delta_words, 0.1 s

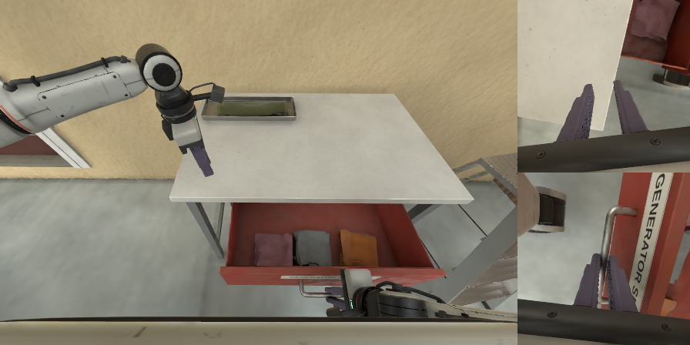R 198 633 71, -10 97 21, 0 -22 98, 12. L -141 411 344, 10 99 0, 34 -3 -94, 31. Base. Head 0 52. Camera 1329, 0 79 62, 100 0 0

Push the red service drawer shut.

R down 1 away 22 tipaway 4 cw 1 tipright 1 close 10 L down 1 B500500500 E500501
